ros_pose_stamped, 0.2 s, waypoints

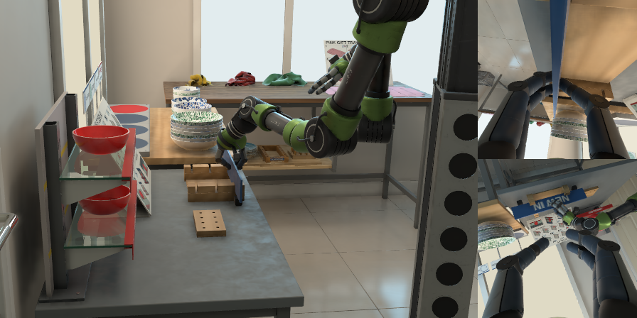R 273 -432 265, 64 55 -54, -47 83 29, 26, tips 0 -22 146, 12 21 146, -12 21 146. L 508 -248 38, 8 -50 -86, 95 29 -7, 0, tips 0 9 145, 12 -8 147, -12 -8 147. Base. Camera 130 1567 591, 19 -94 -28, -98 -20 2
right_pose: {position: {x: 0.2727, y: -0.4323, z: 0.2646}, orientation: {x: -0.155, y: 0.864, z: 0.245, w: 0.413}}
right_gripper: {position: 0.0255}
right_thumb: {thumb_x: 0.0000, thumb_y: -0.0216, thumb_z: 0.1457}
right_index: {index_x: 0.0115, index_y: 0.0210, index_z: 0.1463}
right_middle: {middle_x: -0.0115, middle_y: 0.0211, middle_z: 0.1463}
left_pose: {position: {x: 0.5080, y: -0.2476, z: 0.0379}, orientation: {x: 0.567, y: 0.781, z: -0.183, w: 0.187}}
left_gripper: {position: 0.0000}
left_thumb: {thumb_x: 0.0000, thumb_y: 0.0089, thumb_z: 0.1445}
left_index: {index_x: 0.0115, index_y: -0.0076, index_z: 0.1466}
left_middle: {middle_x: -0.0115, middle_y: -0.0078, middle_z: 0.1466}
base: {forward: 0.0000, left: 0.0000, turn_left: 0.000}

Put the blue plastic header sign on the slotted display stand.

right_pose: {position: {x: 0.2726, y: -0.4317, z: 0.2649}, orientation: {x: -0.155, y: 0.864, z: 0.244, w: 0.413}}
right_gripper: {position: 0.0245}
right_thumb: {thumb_x: 0.0000, thumb_y: -0.0214, thumb_z: 0.1455}
right_index: {index_x: 0.0115, index_y: 0.0201, index_z: 0.1462}
right_middle: {middle_x: -0.0115, middle_y: 0.0214, middle_z: 0.1471}
left_pose: {position: {x: 0.5085, y: -0.2469, z: 0.0706}, orientation: {x: 0.564, y: 0.783, z: -0.184, w: 0.186}}
left_thumb: {thumb_x: 0.0000, thumb_y: -0.0169, thumb_z: 0.1289}
left_index: {index_x: 0.0115, index_y: 0.0129, index_z: 0.1358}
left_middle: {middle_x: -0.0115, middle_y: 0.0129, middle_z: 0.1358}
base: {forward: -0.0002, left: -0.0002, turn_left: 0.000}
